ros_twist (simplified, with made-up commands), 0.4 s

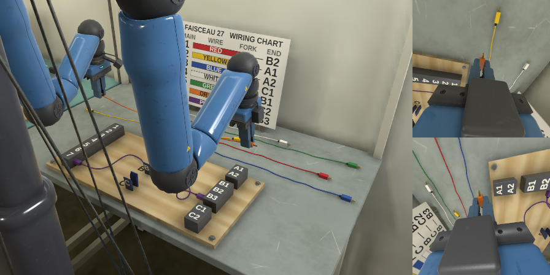R 429 -226 969, 11 -5 -99, -99 0 -11, 11. L 433 356 970, 6 11 -99, 99 7 7, 11. Base. Camera -378 -611 1534, 71 46 -53, 54 -84 0

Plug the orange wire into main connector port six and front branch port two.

right_twist: {linear: {x: -0.220, y: -0.057, z: 0.000}, angular: {x: -0.13, y: 0.06, z: -0.01}}
right_gripper: {position: 0.000}
left_twist: {linear: {x: -0.224, y: -0.063, z: -0.001}, angular: {x: 0.15, y: 0.06, z: -0.06}}
left_gripper: {position: 0.000}
cmd_vel: {linear: {x: 0.000, y: 0.000}, angular: {z: 0.000}}
